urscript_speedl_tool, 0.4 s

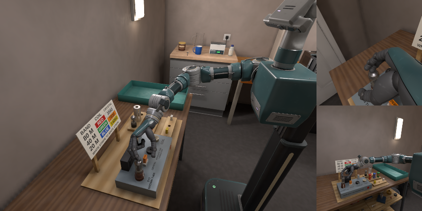R -45 490 424, 22 68 -70, -94 -5 -34, 40, tips 15 19 124, 24 74 126, 10 75 124, -10 40 66, -21 39 59. Base. Camera 668, 0 54 84, 100 0 0

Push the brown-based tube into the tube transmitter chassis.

speedl(in_tool([0.046, 0.010, -0.062, 0.00, 0.00, 0.00]), a=5)
rq_move(149)
set_thumb([0.000, 0.000, 0.000])
set_index([0.000, 0.000, 0.000])
set_middle([-0.005, -0.002, 0.003])
set_ring([0.000, 0.000, 0.000])
set_little([0.000, 0.000, 0.000])
set_base([0.000, 0.000, 0.000])
